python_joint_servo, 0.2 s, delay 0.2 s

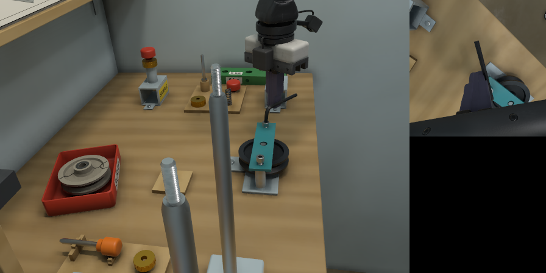R joints 47 86 -83 99 87 -97 -26, 760 22 88, 0 1 -100, -98 21 0, 0. Torso joints 609. Base. Camera 458 613 421, 54 -66 -52, -80 -59 -8
arm.servo_j([0.819, 1.499, -1.454, 1.732, 1.520, -1.690, -0.451])
arm.gripper.move(0.000)
torso.move(0.609)
base.move(0.000, 0.000, 0.000)

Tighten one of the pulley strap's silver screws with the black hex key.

arm.servo_j([0.760, 1.501, -1.458, 1.861, 1.543, -1.694, -0.375])
torso.move(0.607)
